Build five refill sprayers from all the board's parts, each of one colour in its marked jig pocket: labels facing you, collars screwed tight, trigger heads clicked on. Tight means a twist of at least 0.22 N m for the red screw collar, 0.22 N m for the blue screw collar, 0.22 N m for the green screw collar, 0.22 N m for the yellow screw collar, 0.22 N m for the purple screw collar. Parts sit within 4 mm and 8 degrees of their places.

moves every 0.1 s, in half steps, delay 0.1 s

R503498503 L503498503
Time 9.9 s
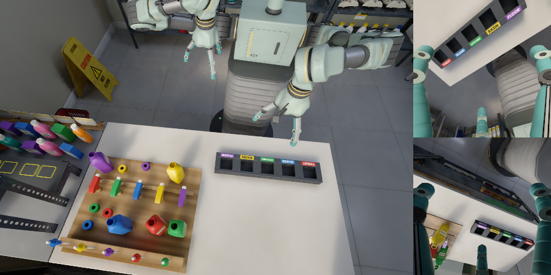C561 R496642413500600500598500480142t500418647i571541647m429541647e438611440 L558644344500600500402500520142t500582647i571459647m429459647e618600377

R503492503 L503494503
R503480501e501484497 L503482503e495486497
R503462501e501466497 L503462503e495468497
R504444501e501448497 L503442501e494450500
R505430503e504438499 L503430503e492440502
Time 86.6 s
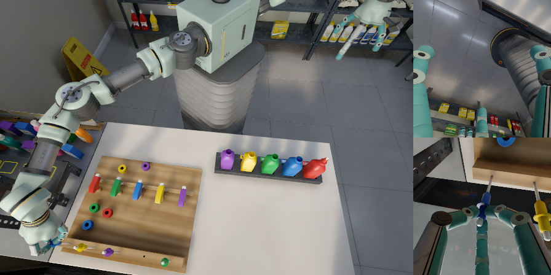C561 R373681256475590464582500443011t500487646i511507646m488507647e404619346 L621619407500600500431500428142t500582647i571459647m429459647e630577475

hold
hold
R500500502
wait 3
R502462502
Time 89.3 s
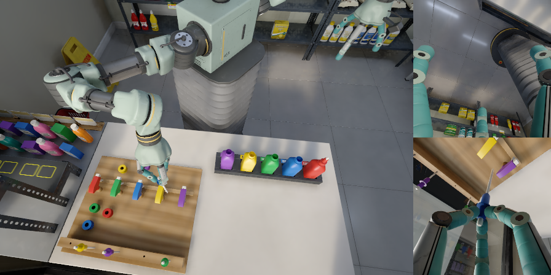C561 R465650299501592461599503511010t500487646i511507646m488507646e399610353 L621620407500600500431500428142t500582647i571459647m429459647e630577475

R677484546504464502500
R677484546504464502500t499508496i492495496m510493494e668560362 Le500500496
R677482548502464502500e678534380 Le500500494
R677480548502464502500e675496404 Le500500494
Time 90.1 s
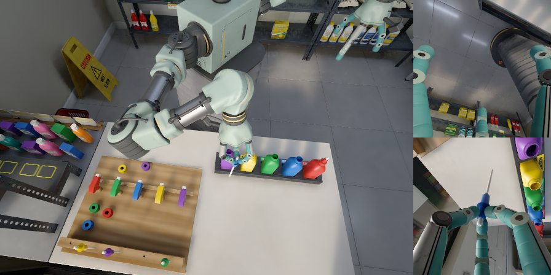C561 R523646313513594468587505550010t500487646i511507646m488507646e448616316 L621620407500600500431500428142t500582647i571459647m429459647e630576475

R675482546500464502500e674466486
R675482546502464502500
R675482544502464502500
R669482544502464502500
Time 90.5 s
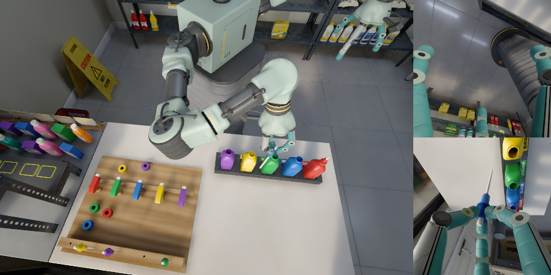C561 R552643320517594472575506566010t500487646i511507646m488507646e476609312 L621620407500600500431500428142t500582647i571459647m429459647e630576475

R661484542500466502500
R637486538500472500500
R610488530500478500500
R570492519500486498500
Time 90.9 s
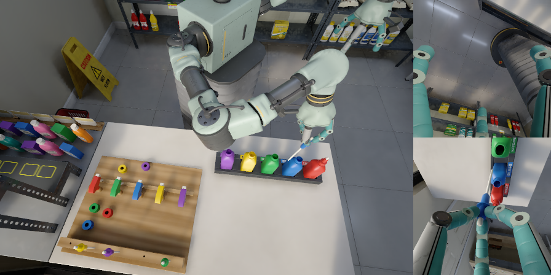C561 R578641326520595476561507579010t500487646i511507646m488507646e501606316 L622620407500600500431500428142t500582647i571459647m429459647e630576476

hold
hold
hold
hold
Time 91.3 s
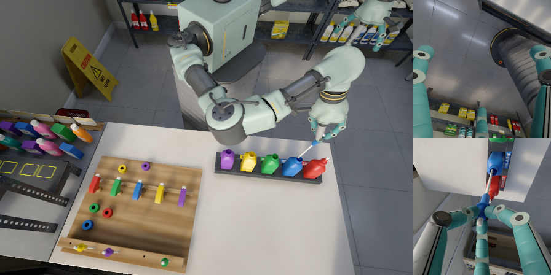C561 R585641328522595477558506581010t500487646i511507646m488507646e508605319 L622620408500600500431500428142t500582647i571459647m429459647e630576476

hold
R496496498502498492500
R496496496504496486500
R494500496504496486500
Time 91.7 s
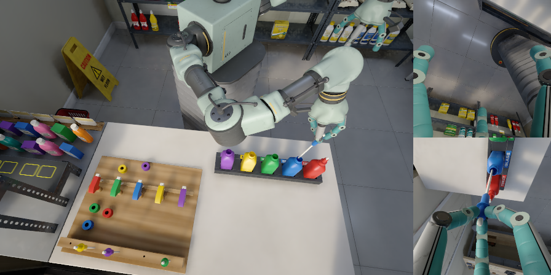C561 R585641328524594478557505582010t500487646i511507646m488507646e508606319 L622620407500600500431500428142t500582647i571459647m429459647e630576476

R494510498
R496534500
R498556500
R498580502
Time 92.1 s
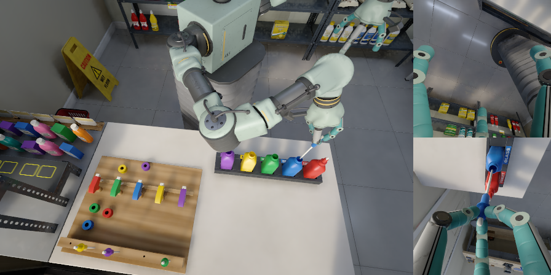C561 R584643327529593479556501583010t500487646i511507646m488507646e505610317 L621619407500600500431500428142t500582647i571459647m429459647e630576476

R498594502
R498602502
R498604502
R496602500
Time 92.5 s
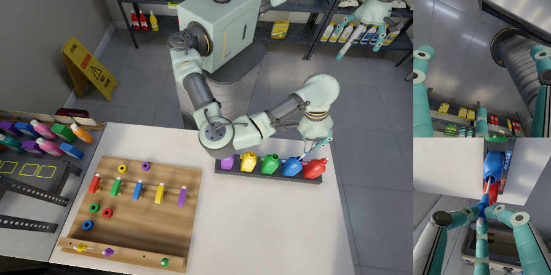C561 R585659327529594479556501583010t500487646i511507646m488507646e504620316 L622620407500600500431500428142t500582647i571459647m429459647e630576476

R496598502e494556502
R496584502
R498566502
R498540502
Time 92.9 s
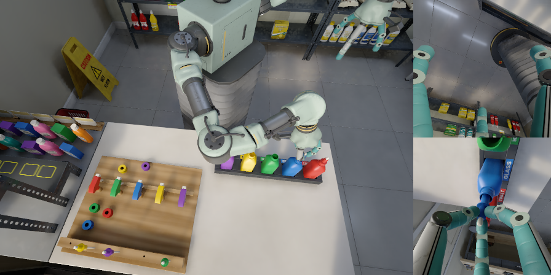C561 R584675327529594479556501583010t500487646i511507646m488507646e502630316 L621619407500600500431500428142t500582647i571459647m429459647e630576476

hold
hold
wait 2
Rt499504498i496497498m505497497
R498496500t500501500i499500500m501500500
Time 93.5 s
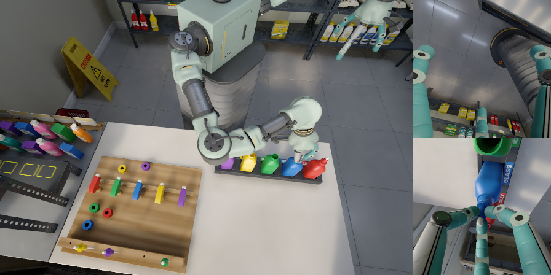C561 R584679327529593479556501583010t500487646i511507646m488507646e502633316 L621619407500600500431500428142t500582647i571459647m429459647e630576476

Rt500498500i501501500m499501500
R498490500t500497500i503501500m498501500
R498462502t500496500i504502500m497502500
R490432500500502500500t500492500i508504500m493504500
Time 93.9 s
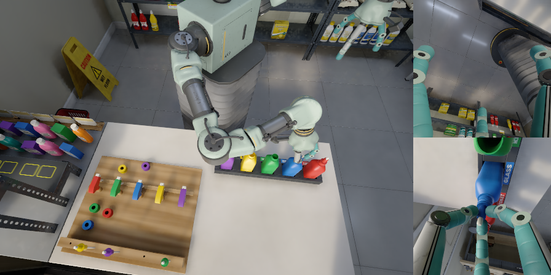C561 R584678327529594479556501583015t500484646i513508647m486508646e501633316 L621620407500600500431500428142t500582647i571459647m429459647e630576476

R458416485502510502500t500486500i513508500m487507500
R416422467502518504500
R377450448504526504500t500492500
R351476438504532504500
